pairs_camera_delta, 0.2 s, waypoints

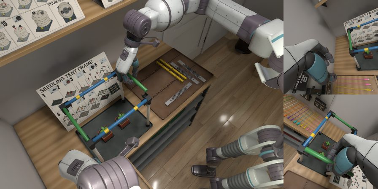R -46 -82 856, 19 43 88, -72 67 -17, 9, tips 21 45 153, 33 74 154, 9 74 154. L -153 230 531, 1 57 82, 92 32 -23, 36, tips 21 -30 154, 34 -86 155, 9 -86 154. Base. Camera 1003, -1 -57 -82

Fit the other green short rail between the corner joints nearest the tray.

R: position x=-2 y=+13 z=+10 rotation rx=-0.1 ry=-0.3 rz=+0.1 grip=-9 thumb thumb_x=+5 thumb_y=+35 thumb_z=-15 index index_x=-3 index_y=-17 index_z=-6 middle middle_x=-1 middle_y=-16 middle_z=-7 | L: position x=+1 y=-1 z=+1 grip=-1 thumb thumb_x=+0 thumb_y=+1 thumb_z=+0 index index_x=+0 index_y=-1 index_z=+0 middle middle_x=-1 middle_y=+0 middle_z=+0 | base forward=+0 left=+0 turn_left=+0.0
